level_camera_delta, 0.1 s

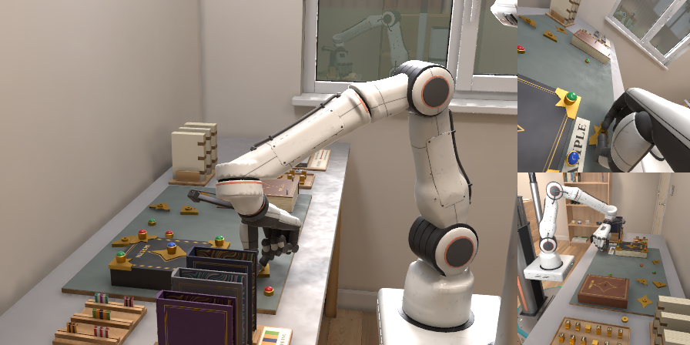R 12 602 1201, 2 100 3, 46 -4 89, 2, tips 24 47 155, 26 79 157, 9 62 98, -14 58 88, -30 57 79. Base. Camera 1423, 0 30 95, 100 -1 0

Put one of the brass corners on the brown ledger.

R499498500500500500498t500508497i502492496m500500498r499501498l500501498 B500500500
